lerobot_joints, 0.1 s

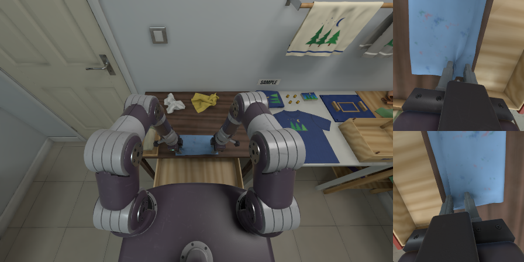R joints -6 41 49 78 57 15 -139, 417 -102 798, 3 22 -98, 100 -1 3, 28. L joints -7 37 56 74 53 15 -136, 414 102 799, 4 -21 -98, -100 0 -4, 27. Torso joints 769. Base. Head 0 57. Camera 13 0 1631, 54 0 -84, 0 -100 0
{"right_j1.pos": -6.4, "right_j2.pos": 41.1, "right_j3.pos": 49.3, "right_j4.pos": 78.2, "right_j5.pos": 57.5, "right_j6.pos": 14.6, "right_j7.pos": -139.5, "right_grip.pos": 29, "left_j1.pos": -6.7, "left_j2.pos": 37.3, "left_j3.pos": 56.0, "left_j4.pos": 74.0, "left_j5.pos": 53.4, "left_j6.pos": 14.6, "left_j7.pos": -135.8, "left_grip.pos": 29, "t1.pos": 768.7, "forward.pos": 0.0, "left.pos": 0.0, "turn_left.pos": 0.0, "pan.pos": 0.1, "tilt.pos": 57.3}

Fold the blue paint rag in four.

{"right_j1.pos": -6.4, "right_j2.pos": 40.0, "right_j3.pos": 50.7, "right_j4.pos": 78.2, "right_j5.pos": 58.4, "right_j6.pos": 14.5, "right_j7.pos": -140.3, "right_grip.pos": 29, "left_j1.pos": -6.7, "left_j2.pos": 36.2, "left_j3.pos": 57.3, "left_j4.pos": 74.1, "left_j5.pos": 54.1, "left_j6.pos": 14.5, "left_j7.pos": -136.4, "left_grip.pos": 29, "t1.pos": 768.8, "forward.pos": -0.1, "left.pos": 0.0, "turn_left.pos": 0.0, "pan.pos": 0.1, "tilt.pos": 57.3}
